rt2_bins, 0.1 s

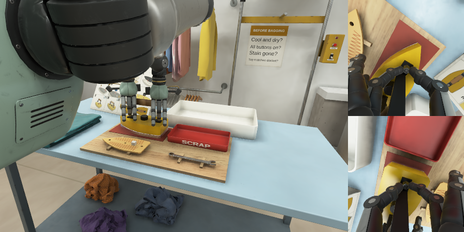R 619 -91 96, 0 0 -100, -93 -37 1, 9, tips 0 -15 145, 23 89 140, 0 12 146, -23 89 140. L 621 55 95, 1 -1 -100, 89 46 0, 9, tips 0 15 145, 23 -85 142, 0 -12 146, -23 -85 142. Base. Camera -168 -405 417, 89 28 -35, 31 -95 3

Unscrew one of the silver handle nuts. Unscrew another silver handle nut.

0 128 128 127 128 128 88 233 128 128 128 128 128 128 128 128 128 128 128 128 128 128 128 130 126 87 234 128 128 128 128 128 128 128 128 128 128 128 128 128 128 128
